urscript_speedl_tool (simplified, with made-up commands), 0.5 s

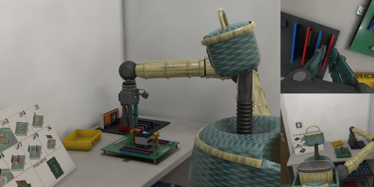R -60 583 1986, 0 100 0, -50 0 -86, 19. Base. Camera 642, -1 22 97, 100 3 0

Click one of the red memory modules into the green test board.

speedl(in_tool([0.001, -0.001, 0.027, 0.00, 0.00, 0.00]), a=5)
rq_move(212)
set_base([0.000, 0.000, 0.000])
